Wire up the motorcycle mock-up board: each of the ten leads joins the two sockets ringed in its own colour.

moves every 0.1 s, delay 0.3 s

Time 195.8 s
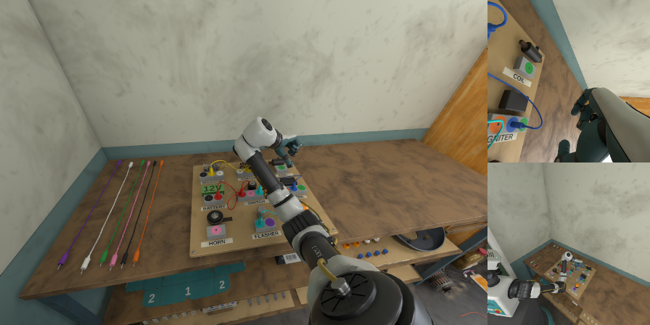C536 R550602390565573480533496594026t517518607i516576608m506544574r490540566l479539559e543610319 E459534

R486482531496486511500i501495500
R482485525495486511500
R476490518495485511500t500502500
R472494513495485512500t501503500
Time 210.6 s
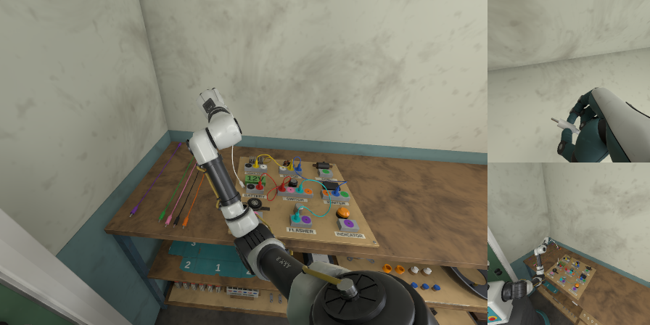C536 R476565409515542590431439540002t519534606i519557608m506545563r490543556l478542551e515617311 E459534

R531542509491507492500
R533539509491507492500
R536537509491507492500
R539535510490507492500
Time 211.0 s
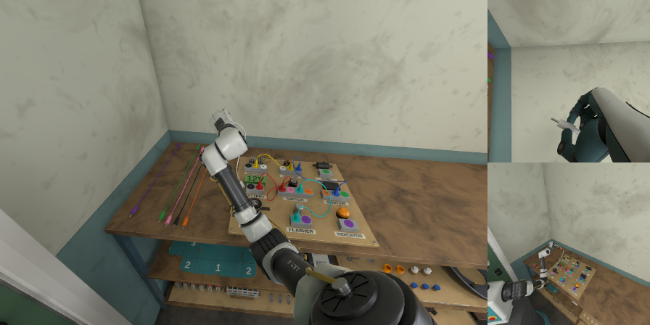C536 R488586415529549582429454553002t519534606i519557608m506545563r490543556l478542551e526620310 E459534

R541530511490508493500
R543526513489508493500t500506497i501494497
R546524514488509494500i501495497
R547520515487509495500i501494497
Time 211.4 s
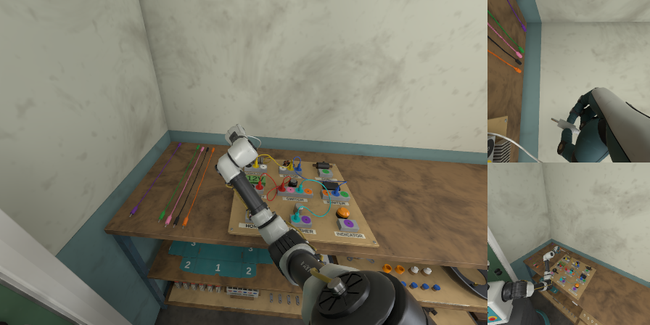C536 R504602419543556571430471565002t519534606i519557608m506545563r490543556l478542551e537619311 E459534

R544518513487509497500t501507497i501493496
R534518509489507498500t501509496i502491495
R518521504494504499500t501510495i502490494
R505522500
